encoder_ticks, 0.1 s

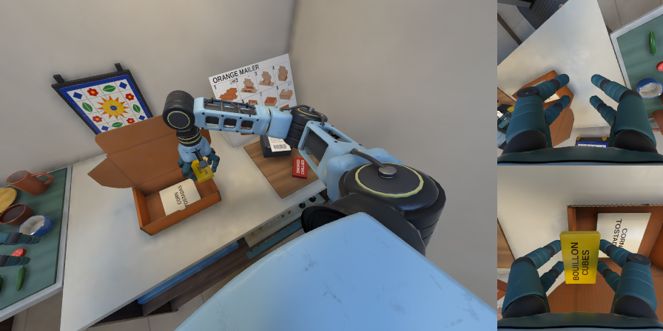R joints 64 38 -63 103 72 -105 -22, 464 -146 130, -1 -1 -100, 17 99 -1, 46, tips 19 -31 130, 19 32 131, -19 32 131, -19 -31 131. L joints 101 66 -96 103 107 -84 -94, 470 261 201, 0 -26 -97, 64 74 -20, 30, tips 19 23 131, 19 -23 131, -19 -23 131, -19 23 131. Torso joints 736. Base. Head -40 52. Camera 112 -48 579, 47 -40 -79, -64 -77 0
2781,2479,1328,3223,2873,859,1800,46,19,-31,130,19,32,131,-19,32,131,-19,-31,131,3197,2799,955,3215,3267,1094,981,30,19,23,131,19,-23,131,-19,-23,131,-19,23,131,736,0,0,2048,1594,2639

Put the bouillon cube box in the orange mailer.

2802,2304,1283,3092,2822,877,1843,31,19,-19,128,19,11,126,-19,12,126,-19,-11,126,3197,2800,955,3215,3267,1094,981,30,19,23,131,19,-23,132,-19,-23,132,-19,23,131,736,0,0,2048,1594,2639
